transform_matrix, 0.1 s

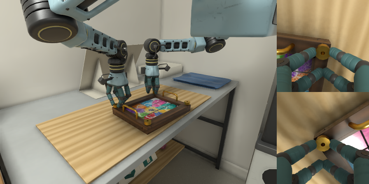R 418 -119 56, 0 0 -100, -80 60 0, 17, tips 18 -16 131, 19 17 131, -19 6 127, -19 -5 127. L 426 87 56, 0 0 -100, 100 6 0, 17, tips 19 16 131, 19 -17 131, -19 -5 127, -19 5 127. Base. Camera -76 490 332, 65 -68 -34, -72 -69 -1
right matrix: -0.602 -0.799 -0.003 0.418 -0.799 0.602 -0.001 -0.119 0.002 0.002 -1.000 0.056; gripper: 0.017; thumb: 0.018 -0.016 0.131; index: 0.019 0.017 0.131; middle: -0.019 0.006 0.127; ring: -0.019 -0.005 0.127
left matrix: -0.058 0.998 -0.001 0.426 0.998 0.058 -0.003 0.087 -0.003 -0.001 -1.000 0.056; gripper: 0.017; thumb: 0.019 0.016 0.131; index: 0.019 -0.017 0.131; middle: -0.019 -0.005 0.127; ring: -0.019 0.005 0.127
base: 0.000 0.000 0.000

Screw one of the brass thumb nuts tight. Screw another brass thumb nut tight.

right matrix: -0.649 -0.761 0.002 0.418 -0.761 0.649 -0.006 -0.120 0.003 -0.005 -1.000 0.056; gripper: 0.002; thumb: 0.019 0.001 0.124; index: 0.016 -0.008 0.118; middle: -0.019 -0.007 0.121; ring: -0.019 0.007 0.120
left matrix: -0.051 0.999 -0.001 0.425 0.999 0.051 -0.004 0.087 -0.004 -0.001 -1.000 0.056; gripper: 0.002; thumb: 0.019 -0.003 0.122; index: 0.024 0.011 0.116; middle: -0.019 0.010 0.118; ring: -0.019 -0.010 0.118
